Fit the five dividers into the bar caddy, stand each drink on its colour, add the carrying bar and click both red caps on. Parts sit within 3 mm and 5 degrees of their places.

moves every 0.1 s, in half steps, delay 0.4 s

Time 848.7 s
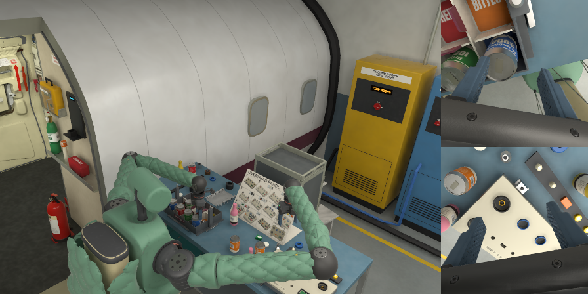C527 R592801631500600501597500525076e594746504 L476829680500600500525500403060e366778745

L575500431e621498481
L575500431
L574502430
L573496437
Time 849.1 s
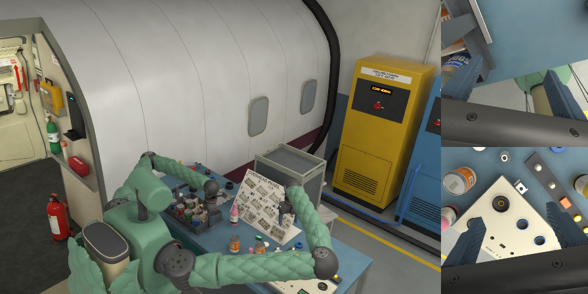C527 R592801631500600500597500525076e594745504 L494827666500600500525500403076e393777745

L567500440
L549498454
L535498467
L516498483
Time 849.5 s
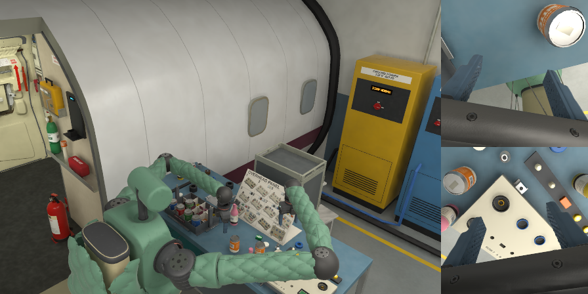C527 R592801631500600501597500525076e594745504 L511828650500600501525501403076e419776740

L502496495
hold
hold
hold
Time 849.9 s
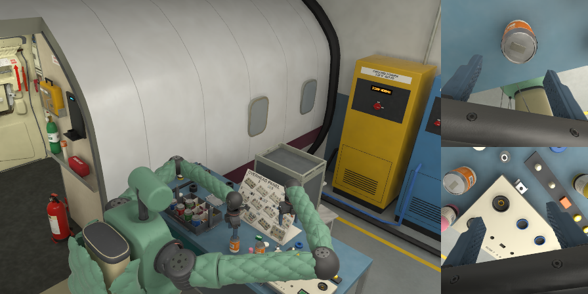C527 R592801631500600501597500525076e594745504 L522828641500600500525500403076e436777733

hold
L497498501
hold
L497498501
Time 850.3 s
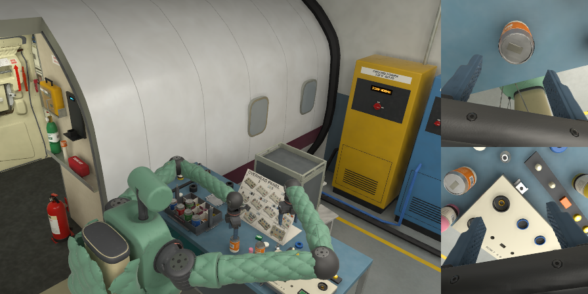C527 R592801631500600501597500525076e594745504 L522828641500600500525500403076e437777733

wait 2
L502514501
L508530502499500502500e509516495
L512546503
L512552503
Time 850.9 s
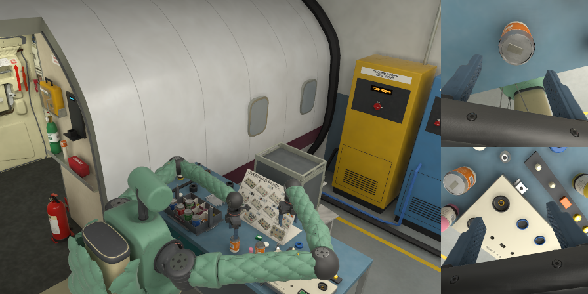C527 R592801631500600501597500525076e594745504 L522828641500600500525500403076e437777733

L504546502
L500528500
L496516498
L496508498
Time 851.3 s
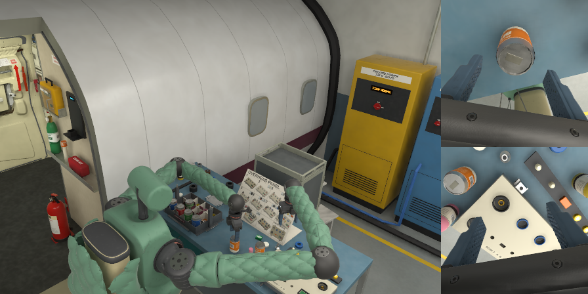C527 R592801631500600501597500525076e594744504 L524834642499600500525500403076e438780732

hold
L497498501
L497496501500500500469
hold
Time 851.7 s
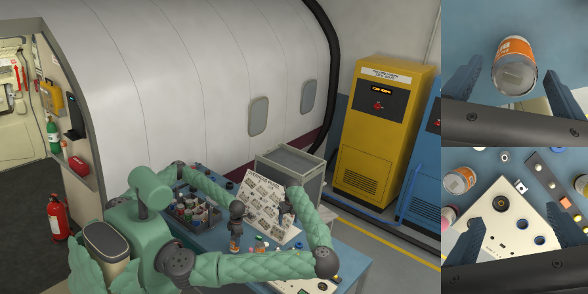C527 R592801631500600501597500525076e594744504 L525842642499600500525500403076e438784732

hold
hold
hold
L498498499498500499491
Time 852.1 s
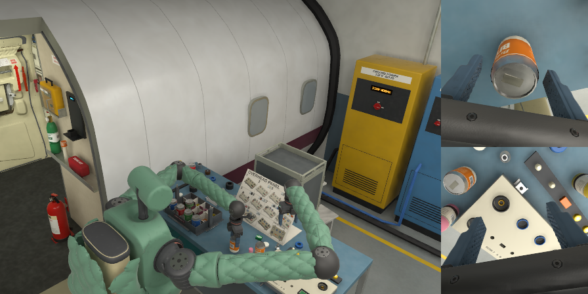C527 R592801631500600501597500525076e594744504 L525843642499600500525500403070e438785732

hold
hold
L498474499
L496448500
L491420505501502498500
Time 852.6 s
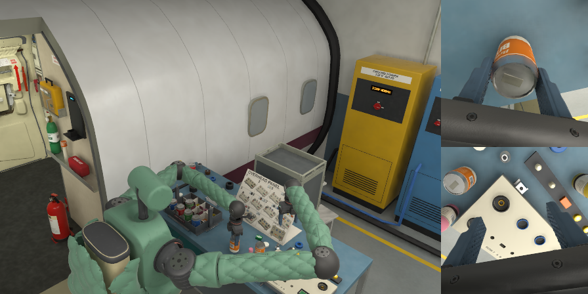C527 R592801631500600501597500525076e594744504 L525843642499600500525500403051e438785732

Re503506512 L483404512500504500500e489450506
L463406527500506500500
L440426541500508500500
L421444548500510500500
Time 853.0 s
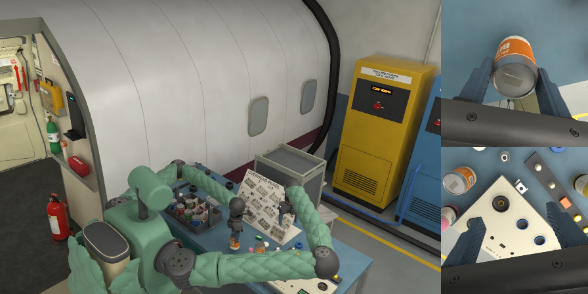C527 R592801631500600501597500525076e594744504 L525836642500600499525499403051e438782732

L414460549500508500500
L410470549502508501500e406490527
L408476548502508501500e398494526
L405482549499508502500e392502521
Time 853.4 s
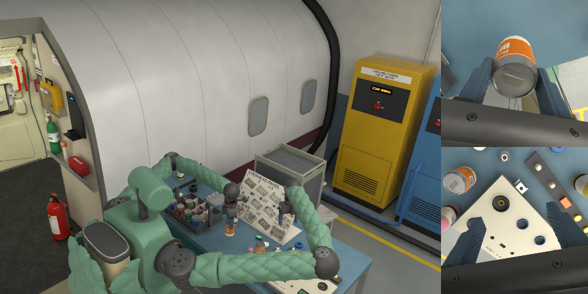C527 R592801631500600501597500525076e594744504 L516818649500600500520500402051e428772736

L405488553499508502500e382504518
L410490558500508500500
L413492566500508500500
L418494573500510500500
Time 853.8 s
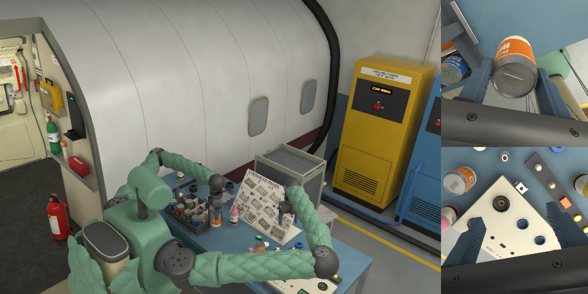C527 R592801631500600501597500525076e594744504 L496812660500600500513500401051e407769743

L426496576502510501500
L434498582502508501500
L442498588500508500500e391510483
L449498593500508500500e406504479
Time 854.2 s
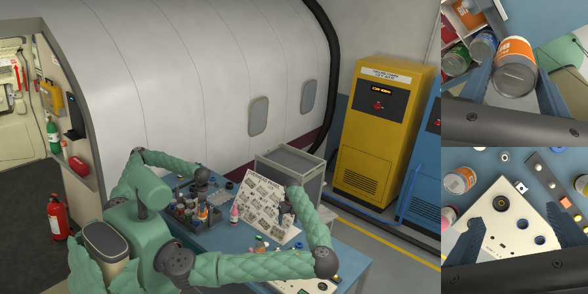C527 R592801631500600501597500525076e594744504 L477811673500600500507500400051e379770746

L454498596502508501500
L460500596502508501500
L464502598500508500500
L467502597500508500500
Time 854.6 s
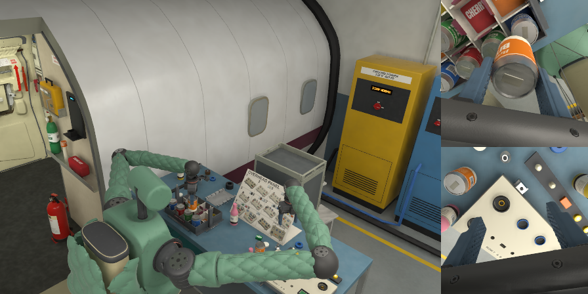C527 R592801631500600501597500525076e594744504 L463811692500600499500499400051e352772743

L466504599502508501500
L466506590503508499500
L465510581501508498500
L470514561500506500500
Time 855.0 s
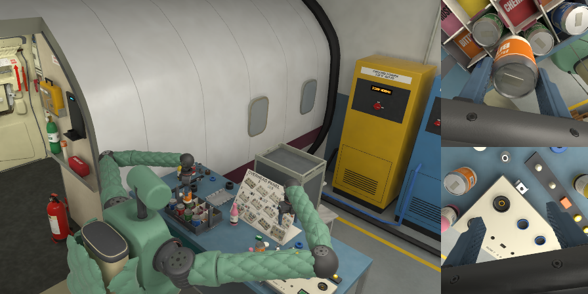C527 R592801631500600500597500525076e595744504 L454812714500600499493499400051e333773738

L479518537502504501500
L491510516
hold
hold
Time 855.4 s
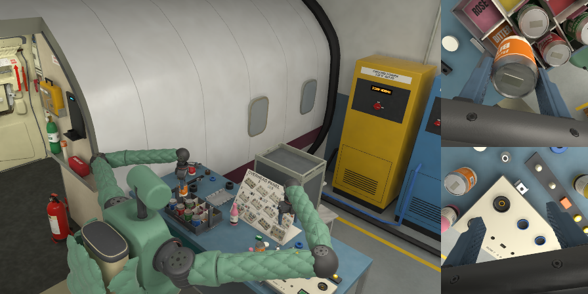C527 R591801631500600500597500525076e595744504 L447814733500600499487499401051e322775733

hold
hold
hold
L500496496
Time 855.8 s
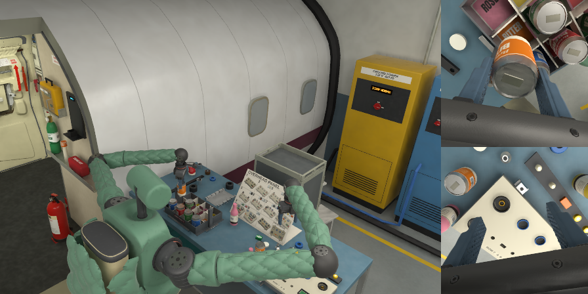C527 R592801631500600500597500525076e595744504 L445817737500600500486500401051e319775732

L501494494
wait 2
L502496496
hold
L499506497
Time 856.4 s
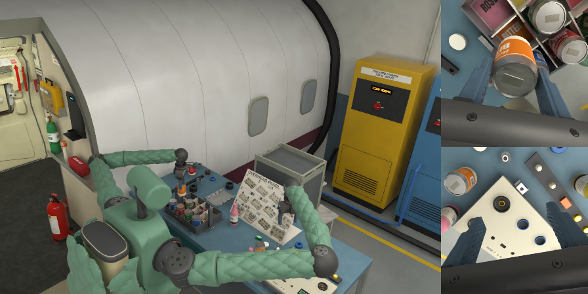C527 R591801632500600500597500525076e595744504 L445817737500600500486500401051e319775732

L499522497
L500542496e506506505
L500558496
L501562498
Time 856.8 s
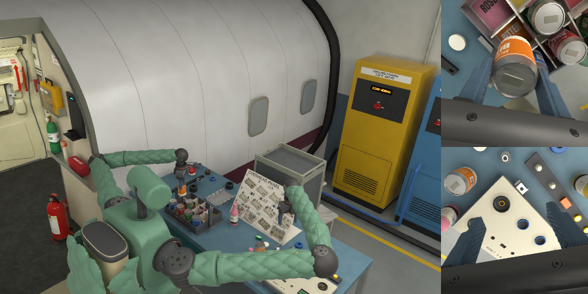C527 R591801631500600500597500525076e595744504 L445817737500600500486500401051e319775732

L499566497
L499560497
L499542497
L499528497
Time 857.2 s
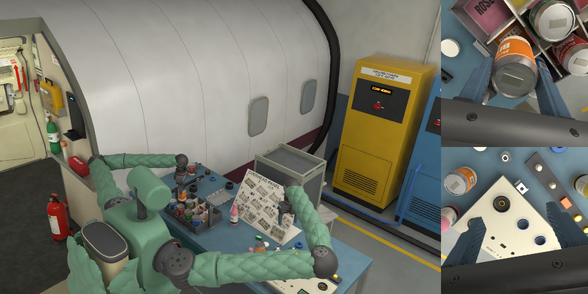C527 R591801631500600500597500525076e594745504 L445828736500600500486500401051e319777731

L500512496
L500504496500500500510
L501498498500500500509
hold
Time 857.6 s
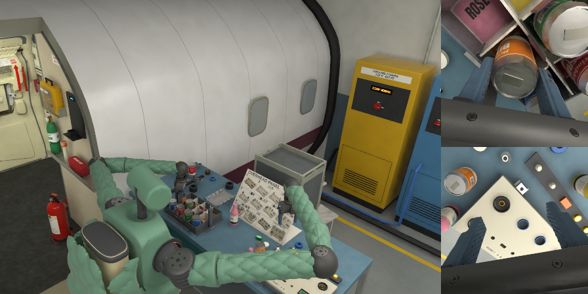C527 R591801632500600500597500525076e594745504 L445840737500600500486500401051e319780731

L499498497
hold
hold
hold
